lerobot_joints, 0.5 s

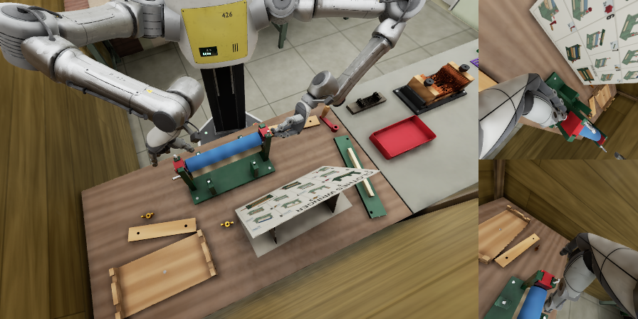R joints 110 53 -101 101 -87 100 -36, 557 -195 1089, 0 4 -100, 17 -98 -4, 70, tips 9 -8 133, 17 110 135, 6 47 80, -11 43 71. L joints 49 88 -86 129 -58 3 -81, 461 161 990, 26 -97 0, -32 -9 94, 0, tips 17 -44 134, 25 -55 135, 7 -55 135, -11 -56 132. Torso joints 725. Base. Camera 896 -8 1687, -44 2 -90, 15 99 -5
{"right_j1.pos": 110.4, "right_j2.pos": 53.4, "right_j3.pos": -101.3, "right_j4.pos": 101.4, "right_j5.pos": -86.8, "right_j6.pos": 100.1, "right_j7.pos": -36.4, "right_grip.pos": 68, "right_thumb_x.pos": 9.0, "right_thumb_y.pos": -8.2, "right_thumb_z.pos": 133.2, "right_index_x.pos": 16.5, "right_index_y.pos": 110.1, "right_index_z.pos": 135.0, "right_middle_x.pos": 6.3, "right_middle_y.pos": 46.8, "right_middle_z.pos": 80.4, "right_ring_x.pos": -10.8, "right_ring_y.pos": 43.4, "right_ring_z.pos": 70.8, "left_j1.pos": 49.3, "left_j2.pos": 88.3, "left_j3.pos": -86.1, "left_j4.pos": 128.5, "left_j5.pos": -58.2, "left_j6.pos": 2.7, "left_j7.pos": -80.7, "left_grip.pos": 0, "left_thumb_x.pos": 17.4, "left_thumb_y.pos": -43.6, "left_thumb_z.pos": 134.2, "left_index_x.pos": 24.8, "left_index_y.pos": -55.2, "left_index_z.pos": 135.4, "left_middle_x.pos": 6.6, "left_middle_y.pos": -54.8, "left_middle_z.pos": 135.2, "left_ring_x.pos": -11.3, "left_ring_y.pos": -56.3, "left_ring_z.pos": 131.7, "t1.pos": 725.1, "forward.pos": 0.0, "left.pos": 0.0, "turn_left.pos": 0.0}

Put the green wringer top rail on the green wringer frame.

{"right_j1.pos": 109.0, "right_j2.pos": 62.3, "right_j3.pos": -104.3, "right_j4.pos": 112.7, "right_j5.pos": -105.6, "right_j6.pos": 92.1, "right_j7.pos": -37.3, "right_grip.pos": 39, "right_thumb_x.pos": 12.9, "right_thumb_y.pos": 13.6, "right_thumb_z.pos": 134.1, "right_index_x.pos": 16.6, "right_index_y.pos": 91.2, "right_index_z.pos": 135.0, "right_middle_x.pos": 6.3, "right_middle_y.pos": 46.8, "right_middle_z.pos": 80.2, "right_ring_x.pos": -10.8, "right_ring_y.pos": 43.5, "right_ring_z.pos": 70.5, "left_j1.pos": 41.2, "left_j2.pos": 94.0, "left_j3.pos": -78.9, "left_j4.pos": 126.4, "left_j5.pos": -46.1, "left_j6.pos": 10.6, "left_j7.pos": -78.6, "left_grip.pos": 73, "left_thumb_x.pos": 10.8, "left_thumb_y.pos": -5.0, "left_thumb_z.pos": 134.3, "left_index_x.pos": 24.6, "left_index_y.pos": -96.9, "left_index_z.pos": 135.6, "left_middle_x.pos": 6.7, "left_middle_y.pos": -97.6, "left_middle_z.pos": 135.3, "left_ring_x.pos": -11.3, "left_ring_y.pos": -98.1, "left_ring_z.pos": 131.0, "t1.pos": 725.0, "forward.pos": -0.1, "left.pos": -0.3, "turn_left.pos": 0.0}
